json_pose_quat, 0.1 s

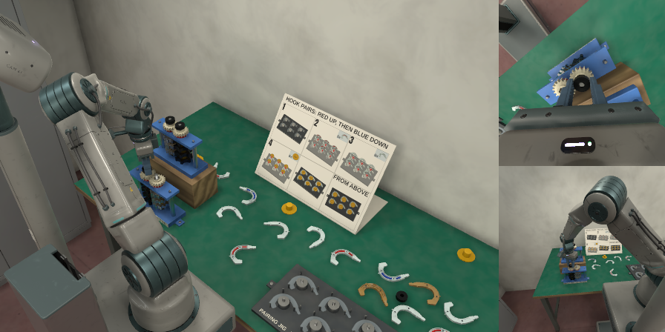R 341 415 981, 0 0 -100, 47 88 0, 29. Base. Camera -274 -589 1971, 55 51 -66, 68 -74 -1
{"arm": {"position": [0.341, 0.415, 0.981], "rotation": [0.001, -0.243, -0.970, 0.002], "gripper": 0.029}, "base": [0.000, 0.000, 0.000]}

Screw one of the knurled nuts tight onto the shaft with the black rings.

{"arm": {"position": [0.340, 0.416, 0.981], "gripper": 0.039}}
